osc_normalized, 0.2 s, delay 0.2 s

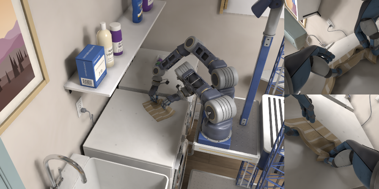R 631 -299 17, -31 5 -95, 54 83 -13, 0, tips 13 32 105, 18 43 106, 4 41 103, -9 33 99. L 550 -232 51, 49 24 -84, -50 -71 -50, 35, tips 12 -16 105, 17 -63 105, 3 -64 105, -10 -64 103. Camera 259 1223 1377, 23 -73 -64, -96 -29 -1

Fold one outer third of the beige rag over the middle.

[0.000, 0.001, 0.000, 0.000, 0.000, 0.000, 1.00, 0.000, 0.000, 0.000, 0.000, 0.000, 0.000, 0.000, 0.000, 0.000, 0.000, 0.000, 0.000, -0.006, -0.012, -0.003, 0.000, 0.000, 0.000, 0.29, 0.006, -0.040, -0.008, 0.000, 0.023, -0.003, 0.000, 0.010, -0.003, 0.000, 0.047, 0.000]
